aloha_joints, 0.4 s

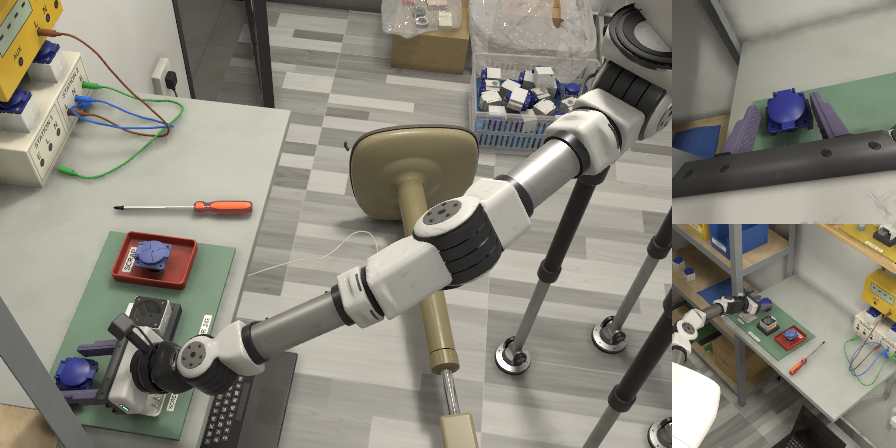R joints -29 89 130 40 -30 20 96, 1085 62 50, 82 -41 -41, -44 -90 2, 63. Torso joints 679. Base. Camera 883 662 1066, -18 -59 -79, -96 29 0
[-0.500, 1.547, 2.263, 0.694, -0.516, 0.351, 1.679, 0.57, 0.679, 0.000, 0.000, 0.000]

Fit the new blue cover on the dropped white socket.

[-0.498, 1.546, 2.265, 0.688, -0.515, 0.358, 1.675, 0.35, 0.679, 0.000, 0.000, 0.000]
